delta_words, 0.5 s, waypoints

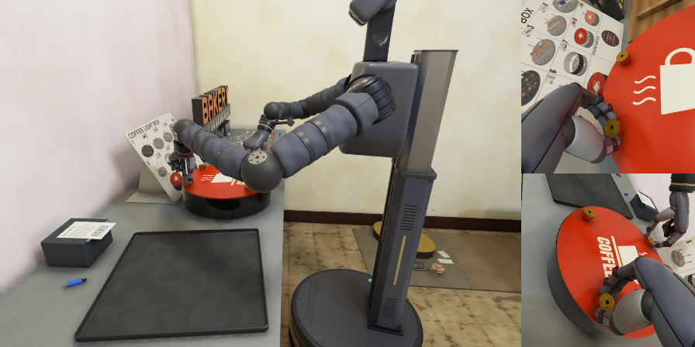R -11 401 1085, -1 100 -1, -67 -1 -74, 19, tips 15 30 124, 24 63 125, 6 66 125, -10 41 57, -22 41 52. L -245 401 947, 0 100 1, 42 1 -91, 19, tips 14 -29 124, 24 -64 125, 6 -62 125, -10 -41 57, -22 -41 52. Base. Camera 504, 0 37 93, 100 0 0

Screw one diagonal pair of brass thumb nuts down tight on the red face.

R left 4 away 2 cw 57 close 15t500515495i499493498m500490496r500501499l500501500 L right 2 away 3 cw 56 close 15t500486496i499508498m500507498r499499499l500500500 B500500500
